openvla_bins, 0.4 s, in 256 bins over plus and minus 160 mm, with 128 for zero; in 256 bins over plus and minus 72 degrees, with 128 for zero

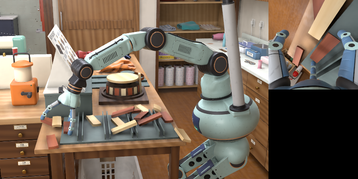R -311 142 1529, -39 90 21, 91 33 27, 142, tips 0 -79 146, 68 40 146, -69 40 147. Base. Camera 633, 0 -95 -30

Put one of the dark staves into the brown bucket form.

128 128 128 128 128 128 214 128 139 128 120 123 129 135 124 128 128 128 128
